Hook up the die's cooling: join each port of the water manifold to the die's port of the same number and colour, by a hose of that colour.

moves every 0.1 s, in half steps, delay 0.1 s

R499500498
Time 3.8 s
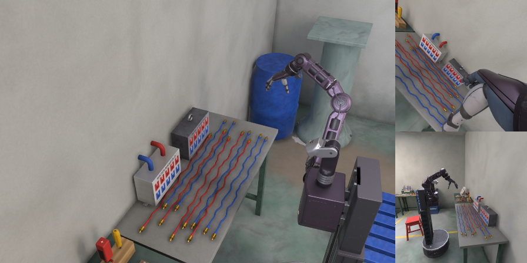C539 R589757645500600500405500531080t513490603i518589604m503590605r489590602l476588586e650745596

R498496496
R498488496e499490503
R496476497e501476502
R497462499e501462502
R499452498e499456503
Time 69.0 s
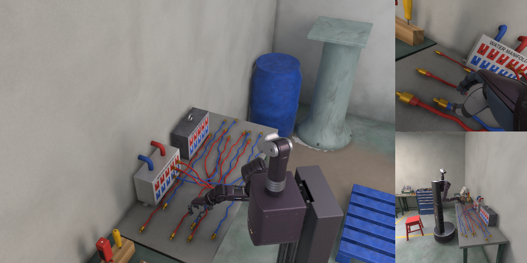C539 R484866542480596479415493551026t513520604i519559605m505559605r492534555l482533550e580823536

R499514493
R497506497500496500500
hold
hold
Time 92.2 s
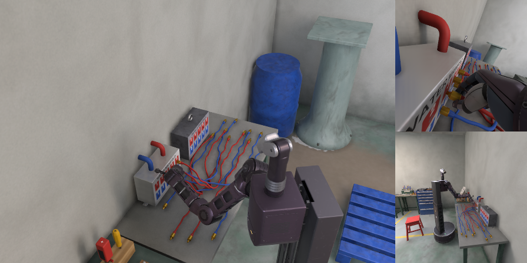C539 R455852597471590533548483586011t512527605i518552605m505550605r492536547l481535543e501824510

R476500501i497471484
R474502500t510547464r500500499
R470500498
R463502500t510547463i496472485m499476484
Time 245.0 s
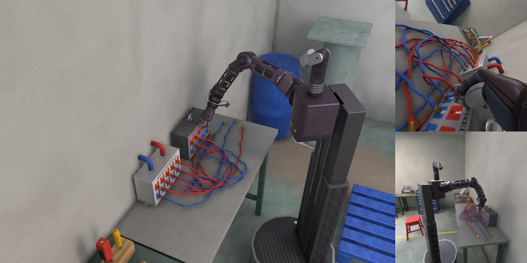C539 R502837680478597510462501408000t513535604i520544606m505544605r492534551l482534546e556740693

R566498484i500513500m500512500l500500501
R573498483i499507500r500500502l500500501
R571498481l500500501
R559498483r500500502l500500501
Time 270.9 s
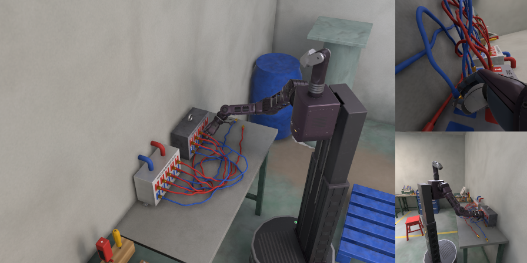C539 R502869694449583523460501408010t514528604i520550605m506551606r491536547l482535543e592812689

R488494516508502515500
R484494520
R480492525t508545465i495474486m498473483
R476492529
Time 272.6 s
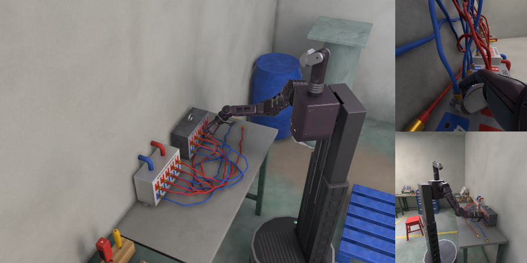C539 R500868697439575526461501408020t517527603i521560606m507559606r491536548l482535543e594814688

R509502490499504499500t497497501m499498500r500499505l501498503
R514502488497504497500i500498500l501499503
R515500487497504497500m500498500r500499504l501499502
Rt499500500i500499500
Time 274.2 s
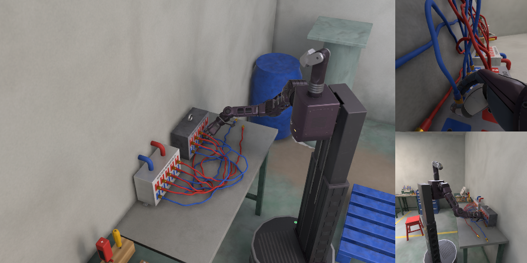C539 R502868695442577526459500409027t513520604i520559605m506559605r491534555l482532550e596814688

Ri500495500m500495500
Rt500503500i500495500m500494500
Rt500503500i500495500m500494500
Rt500503500i500495500m500500499
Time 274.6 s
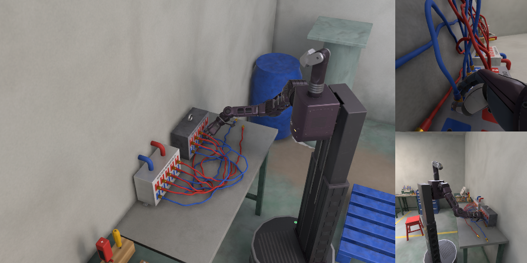C539 R502868695441577526459500409017t513524604i520553605m506554606r491534555l482532550e596814688

Rt500499500
Rt501513496i499494497m499491496r500500499
Rt503525490i497488495m499484494r500500497l501501498
Rt503527489i497486494m499484494
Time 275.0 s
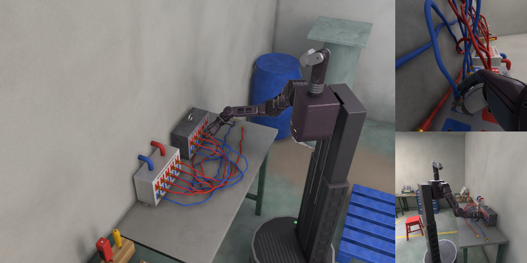C539 R502868695442577526459500409013t513526604i520550606m506553605r491534555l482532550e596814688

Rt502524490i498487495m499486494l501501498
Ri498488495r500500498l501500498
Rr500500498l500500498
Rr500500498l500500498
hold
Rr500501498l500501498
R497500500t503528486i498485493m498483491r500501498
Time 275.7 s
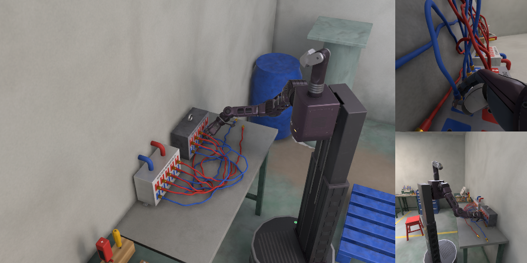C539 R502868695441577526459500409011t513527604i519549605m506552605r492534550l482534545e596814688

R492500503500506500500t502523490i498488495m499486493r500501498
R485498508500508500500t503526488i498486494m501484492r500501498l500501499
R482498511t503529485i497485493m503483491
R478500515t503532483i496483492m499481490r500501499
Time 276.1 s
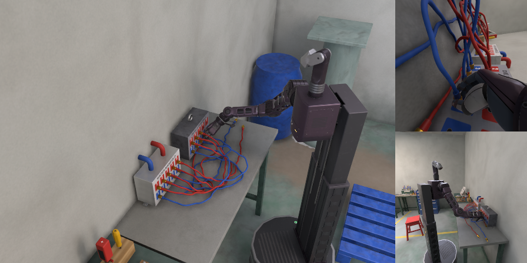C539 R501868695442577527456499410010t514527604i521549605m505552605r492535548l482535543e595814687

R475500518t502532483
R473500521t503531483
R466500526
R470502524
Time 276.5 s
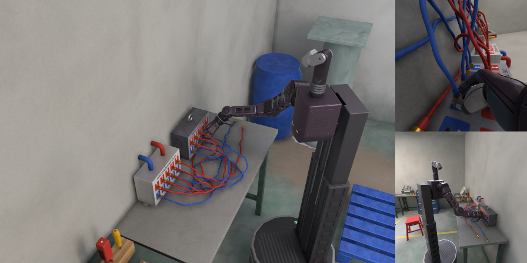C539 R500868696443577527457499410012t516528603i516553606m507552605r492536547l482535543e592814687

hold
R478502521503504503500
hold
hold
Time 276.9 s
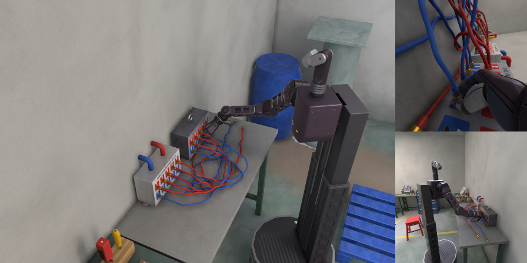C539 R499868696443578527457499410012t517528603i516553606m508553605r492536547l482535543e590813687

R489500509t500525489i500482494m497485494
R500498500t500509497i501494498m499495498
R501498496t500499500i500501500m500501500
R503496497t500497500i499503500m501503500
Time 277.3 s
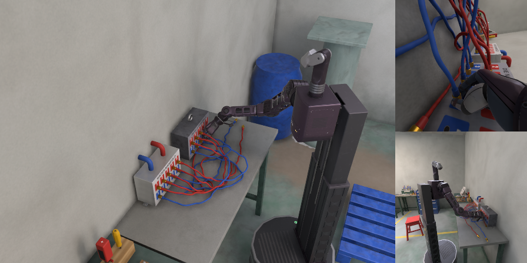C539 R499868696442577528456500410013t517527604i517554606m507553605r492536547l482535543e592814687

R515484495500504500500t500496500i499505500m501505500
R529470492497508500500t498494500i500505499m500505500r500500501l501498502
R536468490491518498500t497495501i501503499m499503500r500498505l500499502
R531474493486528495500t497497501i501501500m499501500r500499504l500499505
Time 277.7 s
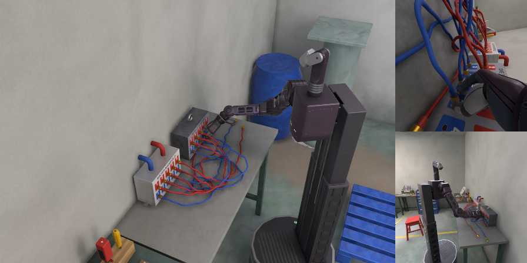C539 R503864695444577529453499412024t516522604i517559605m507559605r492536548l482534544e598814689

R525482496481536494500i501500500m499500500l500499504
R524486498481538494500t499500500i501500500r500500502l500500503
R527488500481540494500t499500500i502500500
R527488503481538494500r500500502l501500501
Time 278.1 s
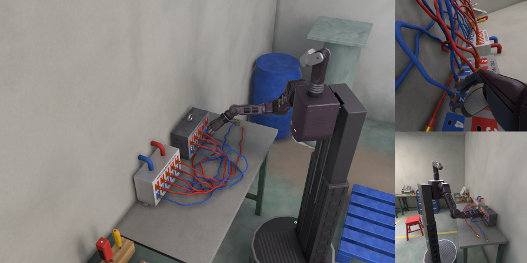C539 R509861695454583532433492426026t513520604i519559605m506559605r492534552l482533548e606814690

R527492503481538494500r500500502
R527494503481538494500e523526464
R526496505481538494500l500500501e519528458
R526496505481538494500r500500501
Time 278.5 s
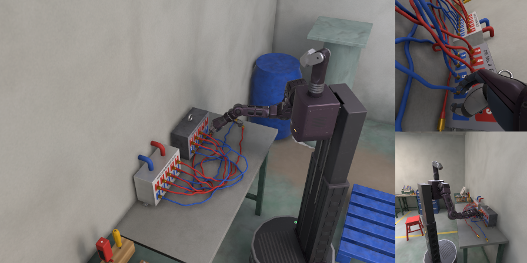C539 R514860696466589531416487447026t513520604i520559605m506559605r492534554l482533549e612818685

R526498507481538494500
R526502507481538494500
R524504509483538492500
R523504508484538494500
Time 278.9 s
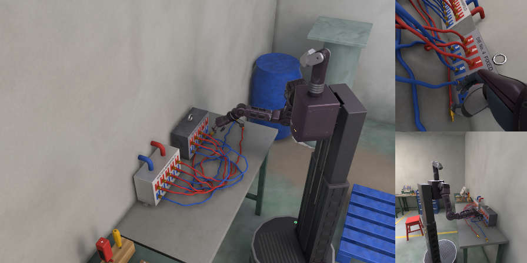C539 R520860697477594526405485472027t513520604i520559605m506559605r492534555l482533550e615823677

R520506508484538494500
R519508506481538494500
R517510508481538494500
R517510508481538494500
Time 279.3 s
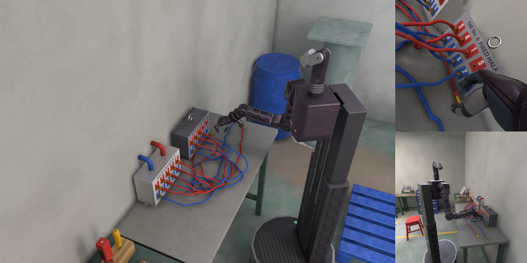C539 R524861699488597519401488499027t513520604i520559605m506559605r492534555l482533550e615826670

R516512506483538492500
R512514505483538492500
R509516505483538492500e482506481
R507518504483536495500e487502491
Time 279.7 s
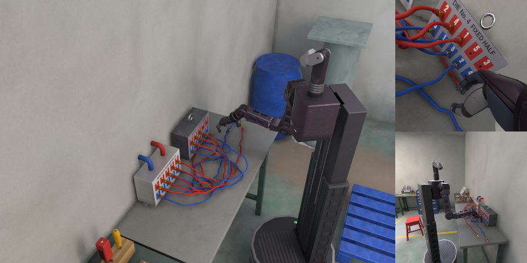C539 R528864700496600509404494526027t513520604i520559605m506559605r492534555l482533550e612829663

R506518503486530495500e491500498
R504516501490522496500e493500499
R501510499e496500502
hold
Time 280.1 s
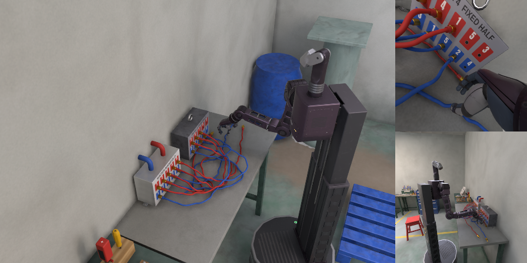C539 R529868701500600500410500544027t513520604i520559605m506559605r492534555l482533550e610829662

R499500499500500500500
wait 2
R500498497t503501500i500503500
Rt523511498i501519500m500511503r500499506l500500501
Rt539529488i502539493m499530503r499505527l500500514
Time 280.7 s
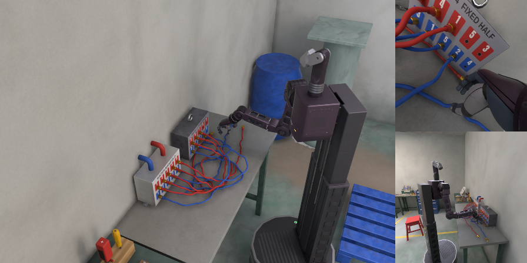C539 R528868701500600500410500544027t515521605i520561605m506560605r492534555l482533550e609829662

Rt538544474i502547484m498555490r495539544l494518534
Rt517550464i501536481m498554479r495577527l485554530
Rt496541469i500520485r495576500l484564508
Rt488525480
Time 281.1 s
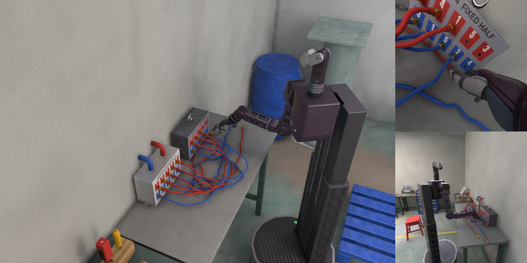C539 R529868701500600500410500544033t559571574i522612590m504620594r487590601l472568589e609829662

Rt491510493i500502498m500502498
Rt498497504i501496504m500479514r500495504l499503497
Rt495490512i502485512m500433514r502455515l502485508
Rt488485515i502481514m500413480r505420492l510448506
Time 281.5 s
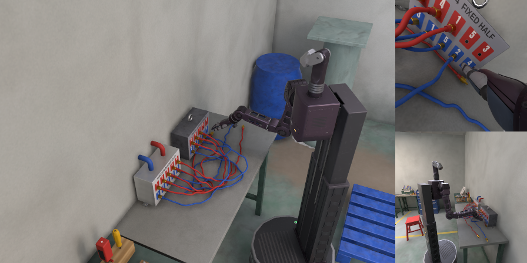C539 R529868701500600500410500544016t549584565i523614588m504612599r486611592l466597577e609829662

Rt481484511m501437450r506429458l515436478
Rt485490505i501492504r503464452l511456461
Rt491496502i500493503l507486468
Rt498498500m500500495l502500486
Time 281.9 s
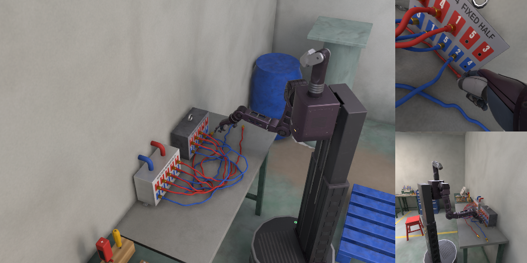C539 R529868701500600500410500544000t529568579i525596600m505534557r492531556l481531554e609829662

Rt499497501m500500498r500501495
R493500502t500497500l500501497
R481500509t499498500
R468500517l500500499
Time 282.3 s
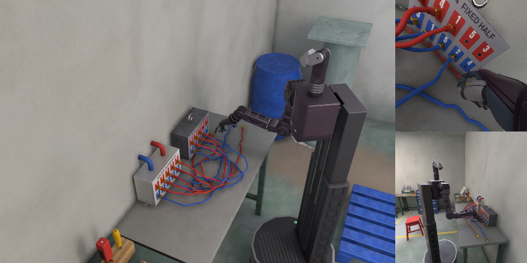C539 R528868701500600500410500544000t528566579i524592602m505534554r492532550l481532546e609829662

R464502519
R464506516
R468512514
R474520511
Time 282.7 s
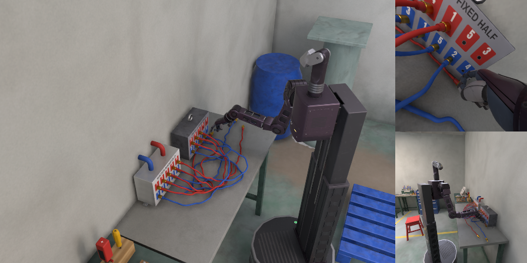C539 R521869705500600500410500544000t527565579i524592602m505534554r492532549l481531546e602827665

R482528508
R489530503
R497526500
R504520496
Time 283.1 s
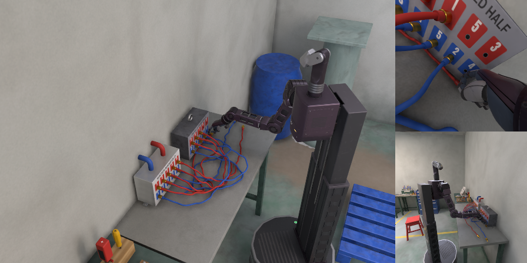C539 R517874707500600500410500544000t527565579i524592602m505534554r492532549l481531546e598826666

R512514492
R522512488
R535510483
R539506479
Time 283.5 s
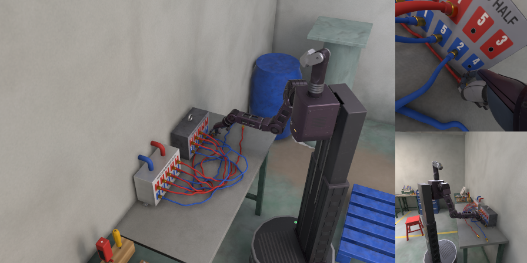C539 R520877705500600500410500544000t527565579i524592602m505534554r492532549l481531546e600827665

R537504480
R528490485
R515470492
R506450497
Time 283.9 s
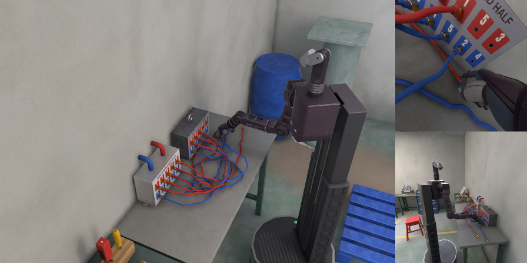C539 R527877702500600500410500544000t527565579i524592602m505534554r492532549l481531546e607829662

R499442499
R499450499
R500472497
hold
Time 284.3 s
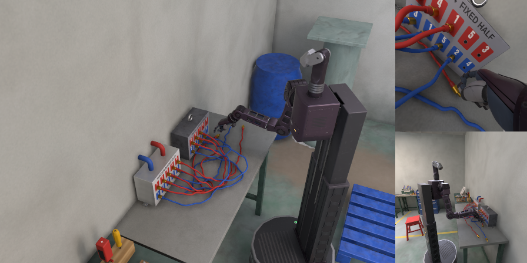C539 R527867702500600500410500544000t527565579i524592602m505534554r492532549l481531546e608828663

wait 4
R499500499
hold
hold
hold
Rt500499502
Rt499488513i499499501m500499510
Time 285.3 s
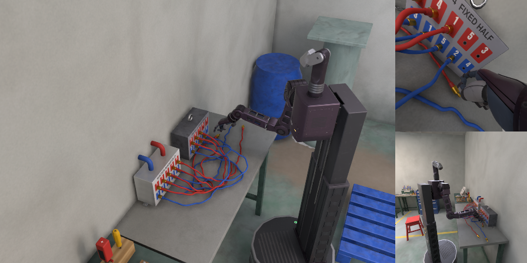C539 R527867702500600500410500544000t527565579i524592602m505534554r492532549l481531546e608828664

Rt495464525i497498502m499508534r500500501l500500501
Rt490441523i496498502m500535547r500501504l501500501
Rt487439510i497497501m500554537l501501503
Rt490458500m501542516r500501503l501500502
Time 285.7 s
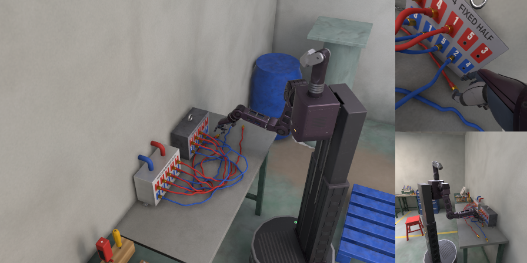C539 R527867702500600500410500544022t523532603i522591604m504542589r492532551l482531546e608828664

Rt494479497m501526502
Rt498492498r500500501l500500501
Rr500500501
Rl500501501
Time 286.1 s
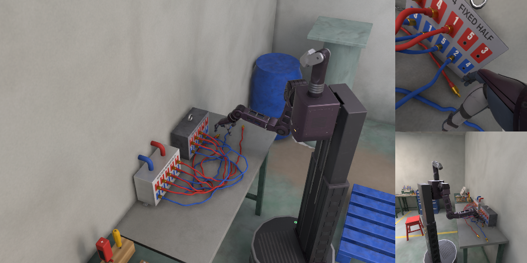C539 R527867702500600500410500544080t513491604i520589604m505588605r492533554l482532549e608828664

Rr500501501
hold
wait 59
R499498499506506497500t500511501i500491501m500492500
R493496499510512495500t500517501i500484501m500488500
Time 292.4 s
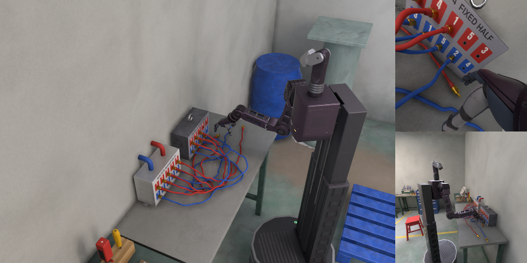C539 R527867702500600500410500544080t513490603i520588604m505590605r492534555l482532550e608829663

R483494498517518494500i500485501m500488500e477502484
R475494501521520492500t500513500i500487500m500488500e468500490
R470496503522522491500i500488500m500488500e458498489
R466498504522524491500t500508500i500495500m501488500e448496482
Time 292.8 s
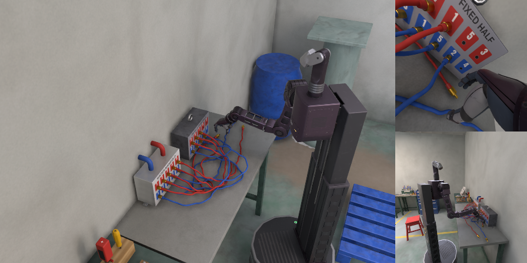C539 R524866703505599509415499553053t513507604i520571605m505575605r492534555l482532550e604829661

R466504504522524491500t500505500i500496500m501495500e449494488
R469508504522522491500t500504500m500495500e453492498
R480510504519518491500t500505500i499496500e465492500
R492508503514514494500t501522495i499488498m499488497r500500498l500501499
